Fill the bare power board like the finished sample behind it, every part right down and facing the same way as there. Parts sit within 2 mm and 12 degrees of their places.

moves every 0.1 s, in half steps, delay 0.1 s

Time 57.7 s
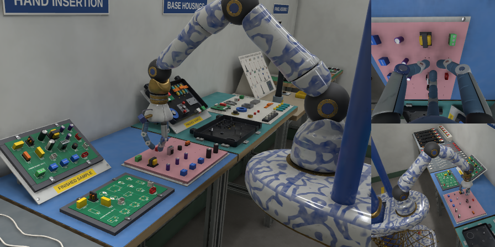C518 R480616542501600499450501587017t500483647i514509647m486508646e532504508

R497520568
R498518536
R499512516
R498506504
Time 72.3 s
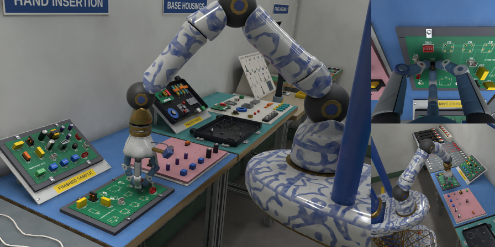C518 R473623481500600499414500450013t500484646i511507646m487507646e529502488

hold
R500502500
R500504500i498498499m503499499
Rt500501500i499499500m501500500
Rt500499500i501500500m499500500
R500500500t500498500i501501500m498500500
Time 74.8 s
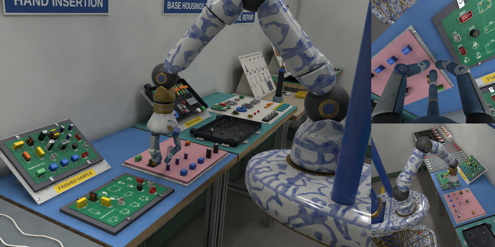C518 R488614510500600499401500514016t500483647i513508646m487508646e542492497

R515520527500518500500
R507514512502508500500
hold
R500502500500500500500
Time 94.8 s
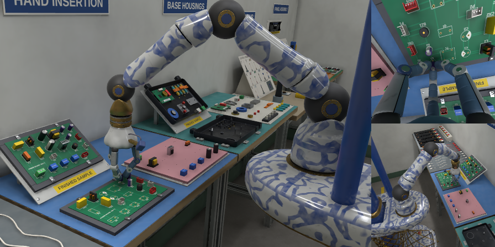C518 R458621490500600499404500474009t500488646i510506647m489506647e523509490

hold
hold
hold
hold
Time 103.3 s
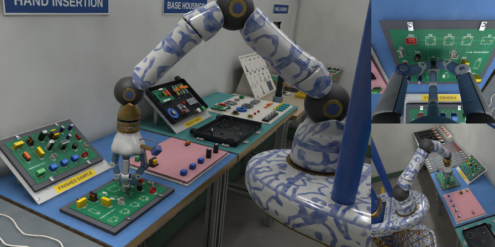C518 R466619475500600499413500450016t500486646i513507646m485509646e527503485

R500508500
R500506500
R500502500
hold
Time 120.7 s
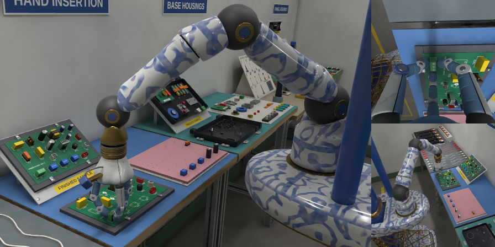C518 R463622444501600499451501587019t500482647i516509647m485508646e527511456

R507460512
R517456525t500498499i502501499m498502500
R532470551
R547488576t500498500
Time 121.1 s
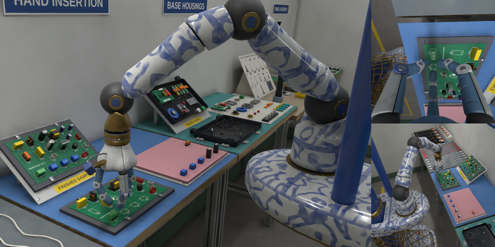C518 R466615449501600499451501587022t500481646i517510646m484509646e531504459

R562498595i501500500
R571498607m499500500
R573500611
R575500613500498498500
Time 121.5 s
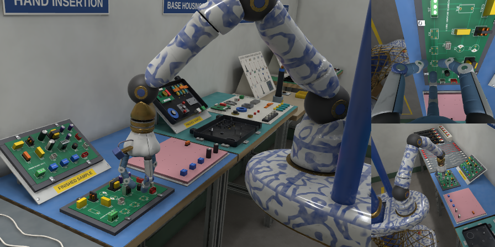C518 R480615471500600499451501587024t500480647i517510646m483510646e537494470

R575500613
R573500611
R571502609
R566504601
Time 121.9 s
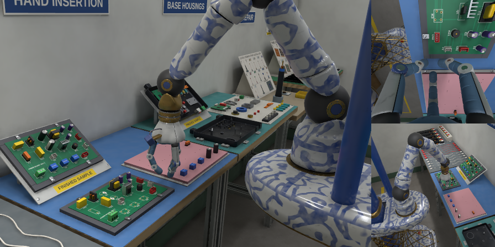C518 R495615494500600498450502587024t500480647i517510646m483510646e544488482

R554512582502498500500
R539520558
R521520533502500498500
R509514516
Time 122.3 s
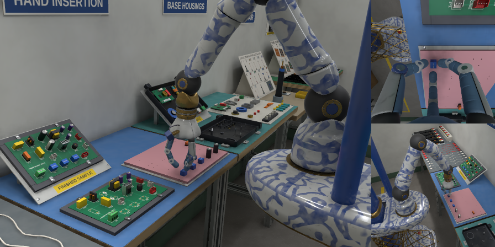C518 R503618508500600499450501587024t500480647i517510646m483510646e545488490

hold
R500502500
hold
hold
R500510500500498500500
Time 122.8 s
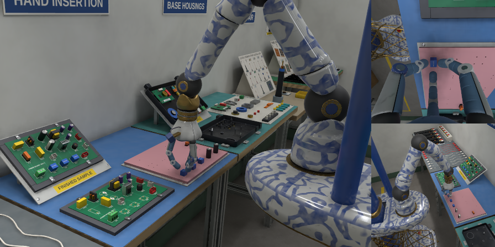C518 R504619508501600499450501587024t500480647i517510646m483510646e544488490

R500520500t500503500i498499500m502499500
R498520500t500505500i496498500m504498500
R500514500t500505500
Rt500505500i496498500m504498500
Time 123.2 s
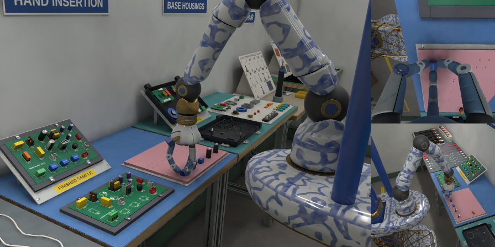C518 R503623508501600499449501586018t500484647i515509647m485508647e542490491

R500502500t500500499i501500500m504497500
Rt500502499i499499499m501499499
Rt500505498i495497498m504498498
hold
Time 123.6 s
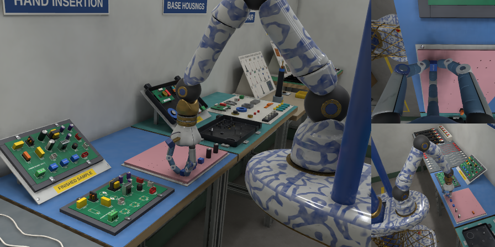C518 R503623508501600499449501586015t500485647i515509647m487508646e541491491

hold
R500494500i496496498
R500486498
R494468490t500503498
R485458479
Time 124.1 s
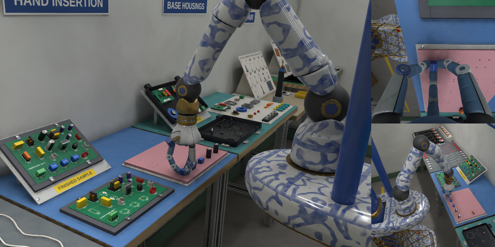C518 R503621508501600499449501586015t500485647i515509647m487508646e544489490

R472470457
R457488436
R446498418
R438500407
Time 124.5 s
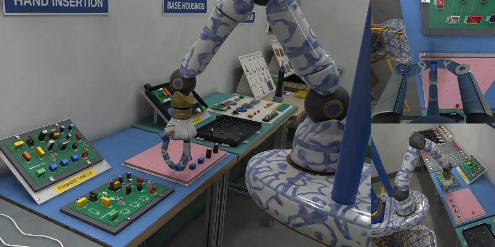C518 R496616498501600499449501586015t500485646i515509647m487508646e543489482

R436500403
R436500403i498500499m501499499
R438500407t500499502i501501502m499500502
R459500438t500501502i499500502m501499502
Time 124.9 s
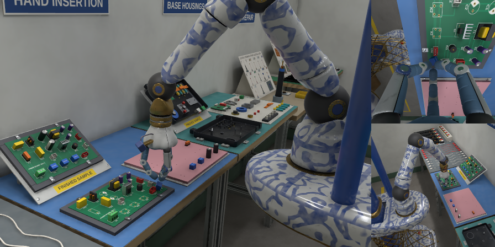C518 R483616477502600500449501586008t500488645i511506645m490506645e537494472

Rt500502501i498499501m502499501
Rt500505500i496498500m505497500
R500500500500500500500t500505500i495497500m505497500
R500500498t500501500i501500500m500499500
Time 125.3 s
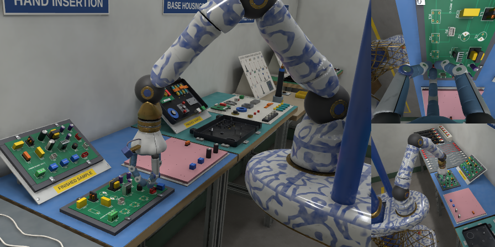C518 R480616472501600499449501586003t500491647i509505647m492504647e536495470

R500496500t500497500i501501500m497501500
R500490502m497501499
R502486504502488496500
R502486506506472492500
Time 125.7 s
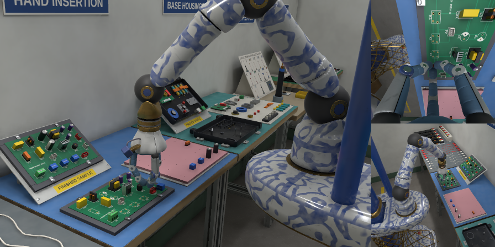C518 R480615472502600500449501586005t500489647i509505647m491505647e537495470

R504490508509458486500t500494500i505503500m495503500
R506492508511450483500t500491500i508505500m492505500
R506494508513446481500
R506494508513444481500
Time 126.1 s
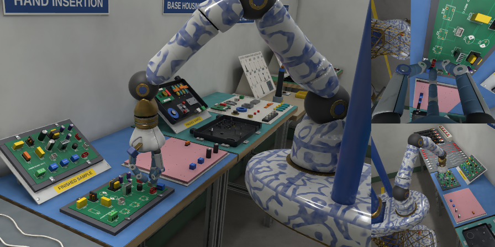C518 R481613473510599508425502566018t500482647i514509647m485508646e535496469

R504494508513444481500
R506494508511446481500i501500500
R506494508511446481500
R506494508511446481500
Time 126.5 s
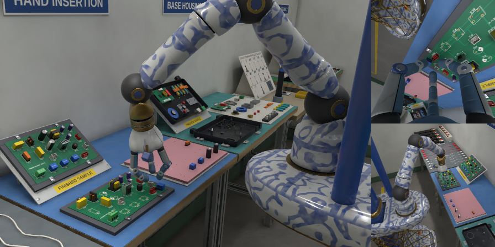C518 R483611476517596523405510531024t500480647i517510647m482510647e534498467

R506496508511446481500
R506498508511448478500
R506500508509450472500
R506502508505452468500
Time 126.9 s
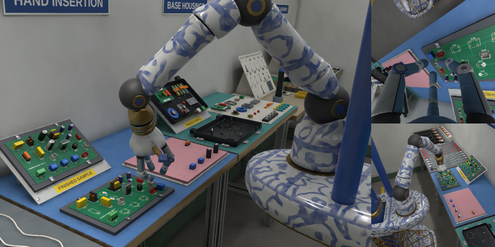C518 R484611478520591537403523494024t500480647i517510647m482510647e532501465

R506504510504454464500
R506506510504456462500
R506506508504456462500
R506506508504454464500
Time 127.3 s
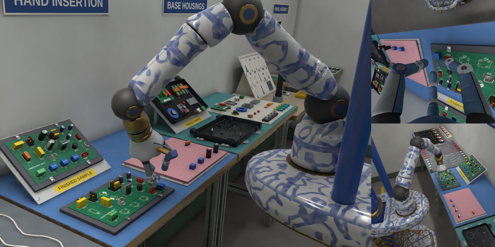C518 R485611480528583547420548464024t500480647i517510647m482510647e527506464

R506506510504454464500
R506506510504454464500
R506506510504456464500
R508506508504456464500
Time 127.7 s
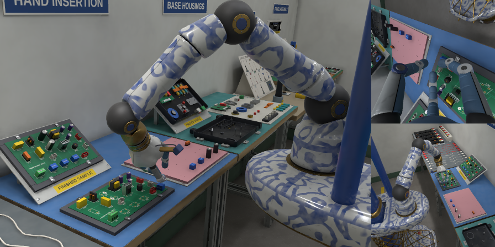C518 R487612482531574560451566443024t500480647i517510647m482510647e524511462

R506516504503468474500
R504530502
R500532500500496498500
R500524500
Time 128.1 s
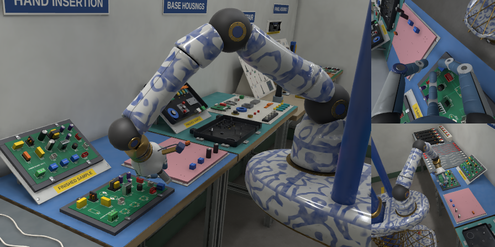C518 R488617483530568567473573437024t500480647i517510647m482510647e522516461

R500512500
hold
hold
hold
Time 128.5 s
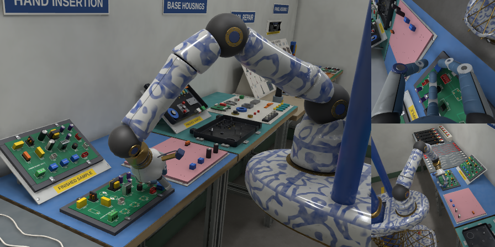C518 R488619483530568567473573437024t500480647i517510647m482510647e522516461

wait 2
R500506500
R500510500
R500512500
R500510500
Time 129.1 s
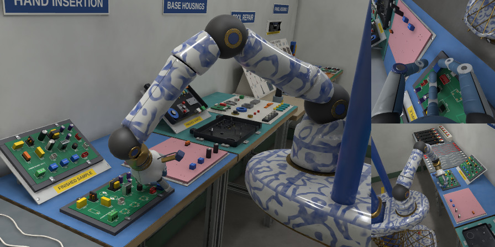C518 R488621483530568567473573437024t500480647i517510647m482510647e521518460

R500510500
R500508500
hold
hold
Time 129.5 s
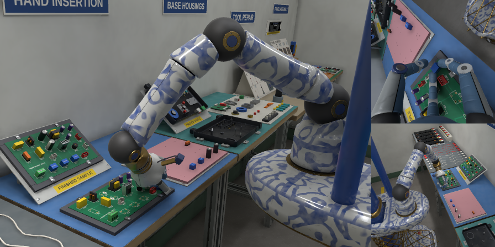C518 R488622483530568567473573437024t500480647i517510647m482510647e520519460

hold
Rt500505500i495497500m504498500
hold
Rt500505500i495497500m505498500
Rt500505500i500501499m500501499
Rt500505500i500501499m500501499
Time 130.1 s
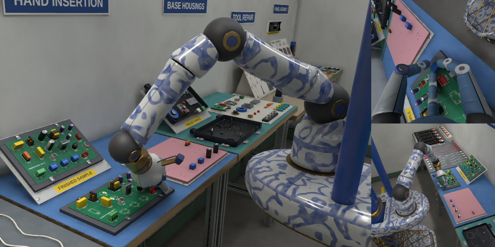C518 R488622483530568567473573437018t500485647i516508648m484509648e520519460

Rt500505500
Rt500505500
Rt500505500
Rt500502499i498499499m501500499
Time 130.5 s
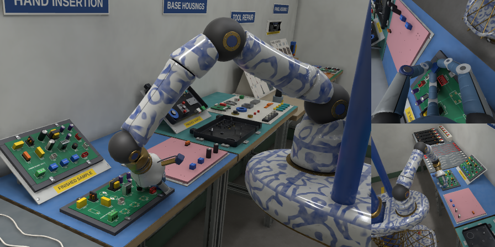C518 R488622483530568567473573437015t500491647i516509647m483510647e520519460

Rt500502498i494497498m505497498
hold
Rt500502499
Rm505499498
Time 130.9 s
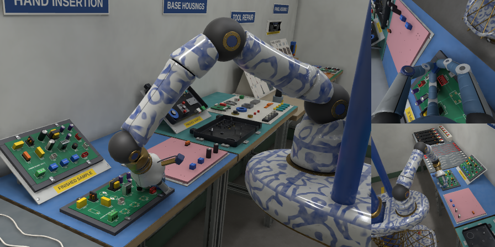C518 R488622483530568567473573437012t500493646i515508647m483508646e520519460

hold
hold
R500494500
R500488500i495499498
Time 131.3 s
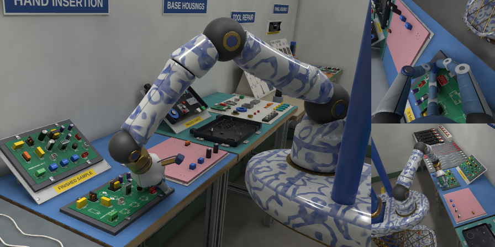C518 R488622483530568567473573437012t500494646i515508647m484508646e520519460

R500480500
R502474502500502502500
R502468502502508508500
R502468504505516516500
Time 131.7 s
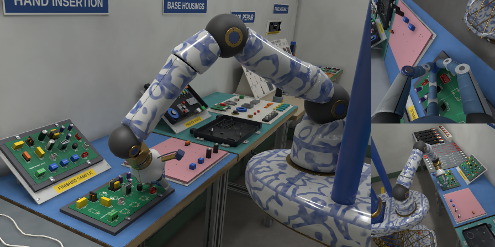C518 R488618483529569566472573437012t500494646i515508647m484508646e522515461

R502472508509528526500
R505480512514538537500
R507490516516550547500
R507494520518558555500i494499498
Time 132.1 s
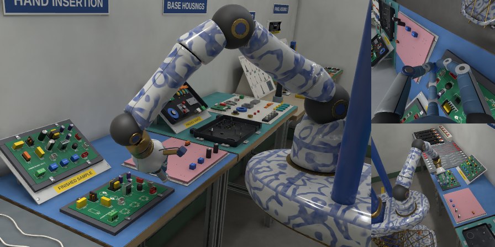C518 R489613485529570565443567453012t500494646i515508647m484508646e526510460

R509498522520562557500
R509500524521564559500
R509498524519566559500
R509498524518566557500e517486483
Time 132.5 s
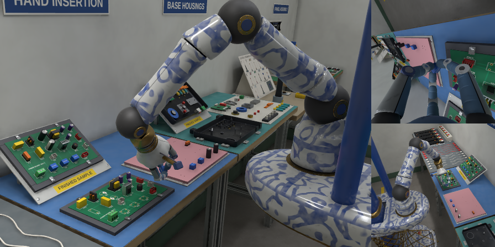C518 R490613490528573562408538496012t500494646i515508647m483509646e529507458

R511500524518566557500
R509500524518568557500
R509498526518570555500
R509498524518570555500
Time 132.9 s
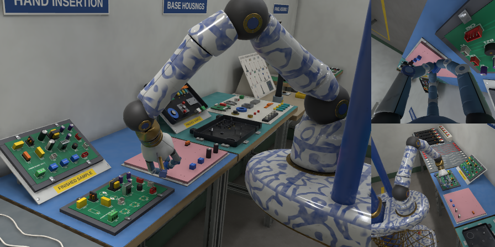C518 R492613495527577559411496545012t500494646i515508647m483509646e531505455

R511498524518568555500
R511498524516568553500
R509502524516570551500
R509506522516572551500
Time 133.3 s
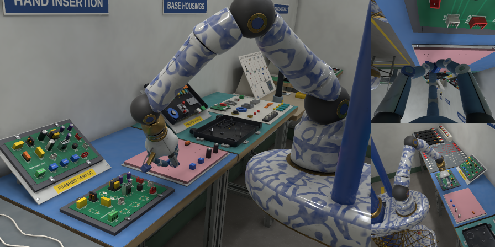C518 R494613500525580555453460579012t500494646i515508647m483509646e534504452

R509510516516570549500
R505514512516568547500m506499499
R502520508514560539500i494498497
R502524506509548532500
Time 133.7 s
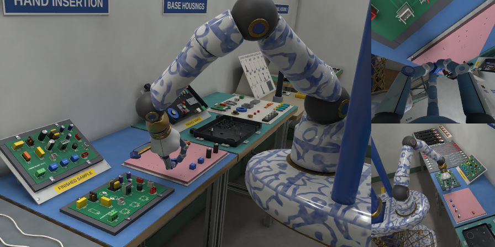C518 R495616503524582552513444582012t500494646i515508647m483509647e533507448

R502522504507532524500m506499498
R502520502505520514500t499500500
R500514500m506499497
R500508500500502502500i495499498
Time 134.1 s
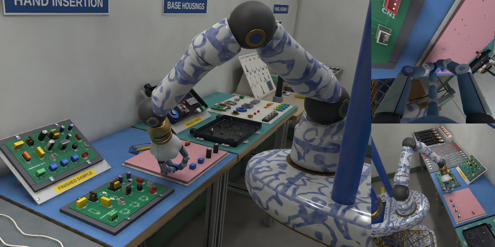C518 R496620504523583550538444574012t500494646i515507646m483509647e532510446

R500502500
hold
hold
hold
R500500500
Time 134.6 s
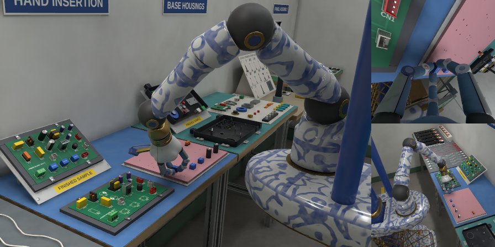C518 R495621504523583550538445574012t500493646i515507646m484509646e532511446

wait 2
R500504500
R500510500
R500510500
R500508500
hold
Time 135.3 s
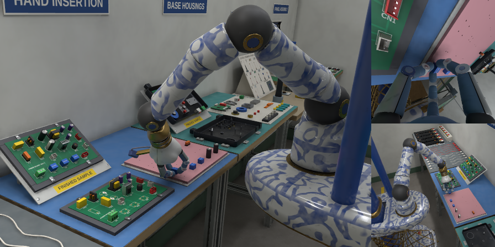C518 R495623504523583550538445574012t500493646i515507646m484509646e531512446

R500504500
Ri494500498
hold
hold
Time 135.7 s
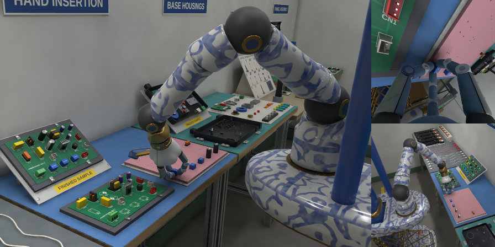C518 R495624503523583550538445574012t500493646i515508646m484509646e531512446

Ri497500499m503499499
Ri500499500m501500500
Rt500499500i501500500m499501500
Rt500498500i501501500m499501500
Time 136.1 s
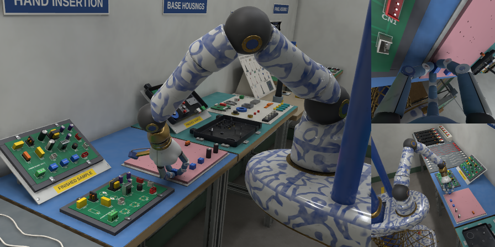C518 R495624503523583550538445574013t500493646i516508647m483509647e531512446

Rt500497500i502502500m498501500
Rt500496500i502502500m498502500
Rt500489501i505503500m495503500
Rt500489501i503502500m497502500
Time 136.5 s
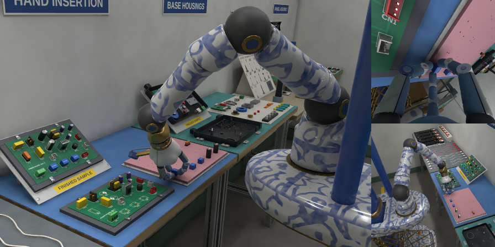C518 R495624503523583550538445574019t500489646i518509647m481510647e531512446

Ri501501500m499501500
Ri498500500m502499500
Rm503499500
Rm503499500
